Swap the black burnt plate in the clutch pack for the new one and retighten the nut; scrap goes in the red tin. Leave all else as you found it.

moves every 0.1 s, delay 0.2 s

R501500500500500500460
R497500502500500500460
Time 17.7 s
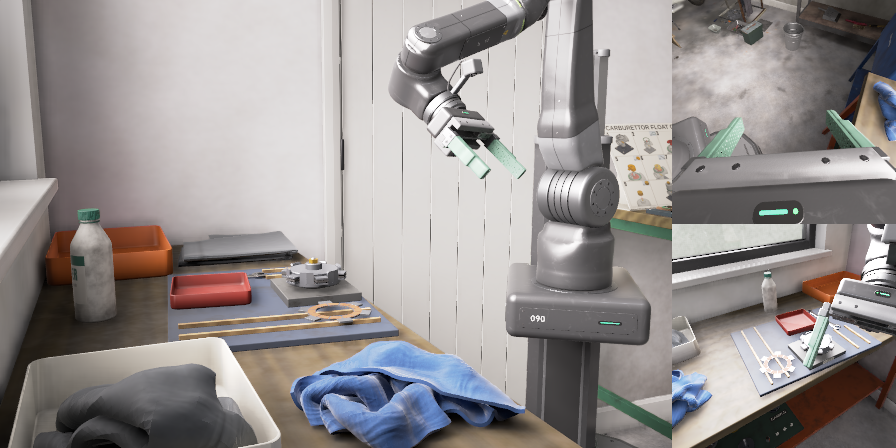C509 R566523507554565446435492425110e606434570

R491501504500501500460
R483503507500506500500
R475505510500511499460
R469506512500515499476
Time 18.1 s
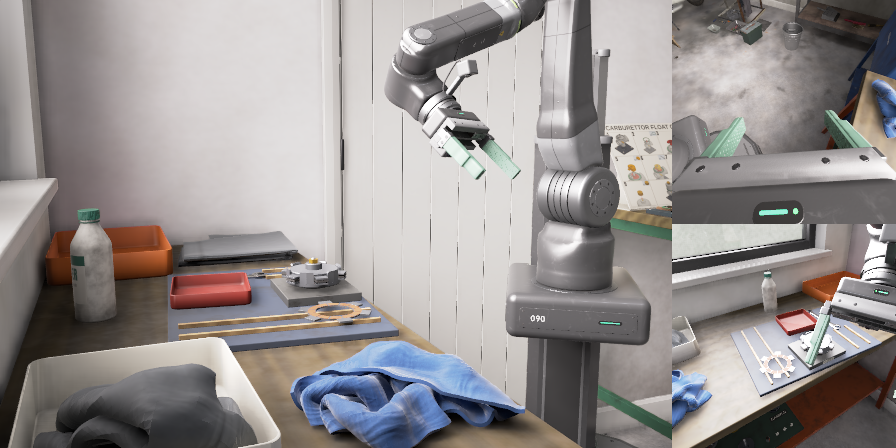C509 R561524509552565444432492427084e604434570

R466507513501517499500
R466506513501518499500
R466506513500518499500
R466507513500518499500
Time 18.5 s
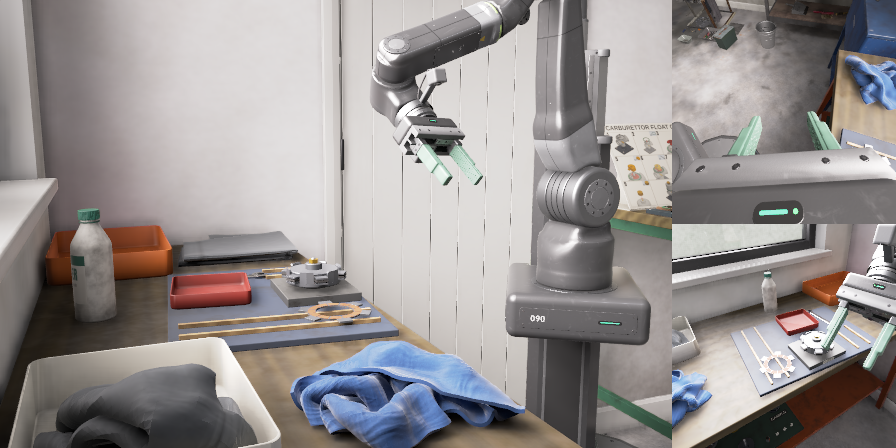C509 R547527514539564434416494445060e599435570

R466507513501518500500
R466506513501517500500
R466506514501517499500
R466506514501518499500
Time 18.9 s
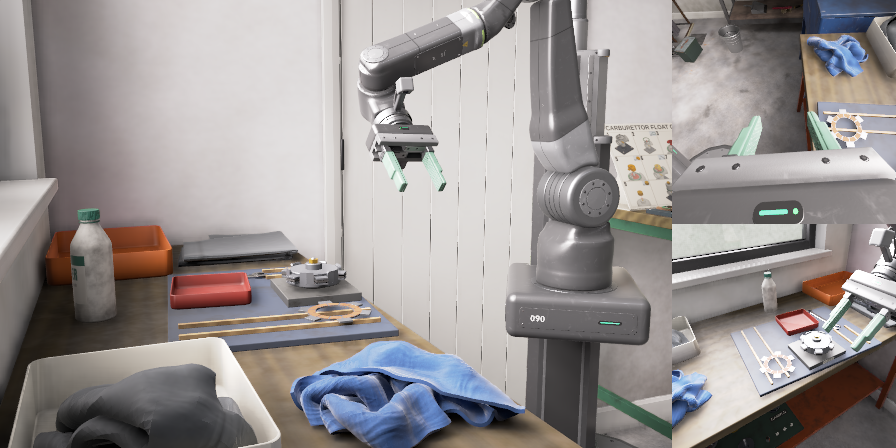C509 R532530520521564426405496469060e594436572

R466506514500518499500
R466506514500518500500
R466507514501518500500
R467506514501518499500
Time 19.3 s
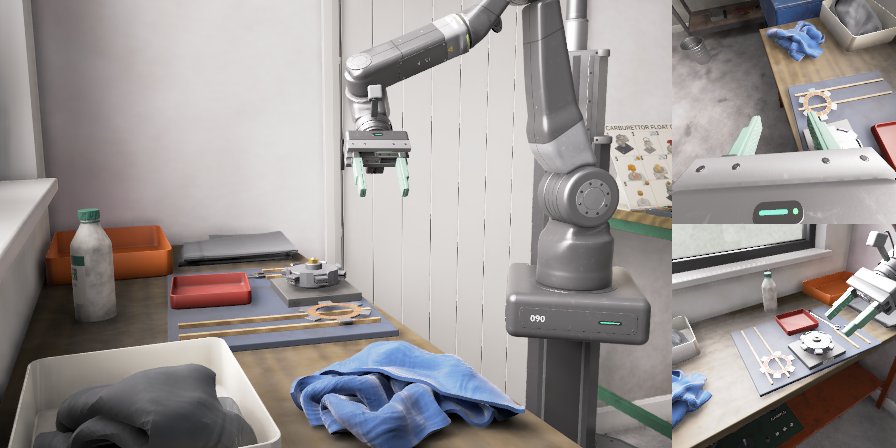C509 R516533526502564423400498495060e589437574

R466506515500518499500
R466506515500517499500
R467506515501516499500
R473505512501512500500
